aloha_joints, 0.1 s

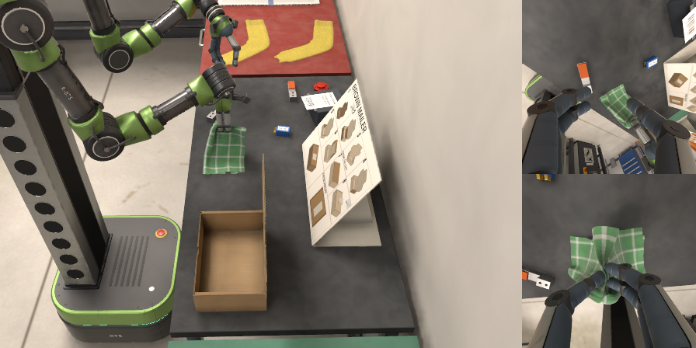R joints -25 7 101 35 -89 120, 464 32 119, 1 0 -100, 1 -100 0, 0, tips 0 -13 145, 12 4 146, -12 3 146. L joints 33 -2 116 62 -94 129, 464 288 191, 15 -40 -90, 74 -56 37, 50, tips 0 34 146, 12 -33 146, -12 -33 147. Torso joints 696. Base. Camera 583 -1199 1151, -1 70 -71, 100 0 -1
[0.581, -0.032, 2.022, 1.080, -1.634, 2.248, 0.40, 0.000, 0.034, 0.146, 0.012, -0.033, 0.146, -0.012, -0.033, 0.147, -0.445, 0.130, 1.760, 0.617, -1.550, 2.100, 0.00, 0.000, -0.013, 0.145, 0.012, 0.004, 0.146, -0.012, 0.003, 0.146, 0.696, 0.000, 0.000, 0.000]

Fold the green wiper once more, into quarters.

[0.581, -0.032, 2.023, 1.080, -1.634, 2.248, 0.40, 0.000, 0.034, 0.146, 0.012, -0.033, 0.146, -0.012, -0.033, 0.147, -0.491, 0.188, 1.821, 0.623, -1.611, 2.207, 0.00, 0.000, 0.010, 0.133, 0.012, -0.015, 0.137, -0.012, -0.014, 0.137, 0.696, 0.000, 0.000, 0.000]
